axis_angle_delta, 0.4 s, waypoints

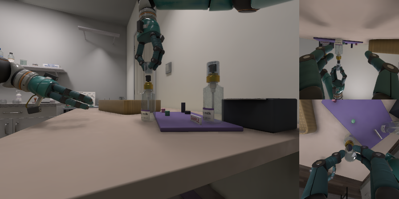R 544 -211 1037, -1 -1 -100, -92 -40 1, 17, tips 0 -16 144, 12 16 146, -12 19 146. L 617 -22 914, -8 -92 -37, 100 -8 0, 80, tips 0 49 145, 12 -48 147, -12 -48 147. Base. Head -25 0. Camera 170 -38 923, 90 -43 0, -43 -90 0

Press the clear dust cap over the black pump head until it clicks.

right position: 0.0 0.0 -1.8; rotation: -0.51 0.86 0.02 0.9; gripper: 0.2; thumb: 0.0 2.8 -1.5; index: 0.0 -2.4 -1.1; middle: 0.0 -2.4 -1.1
left position: 0.0 0.0 0.0; gripper: 7.9; thumb: 0.0 0.0 0.0; index: 0.0 0.1 0.0; middle: 0.0 0.1 0.0
head: 0.1 0.0
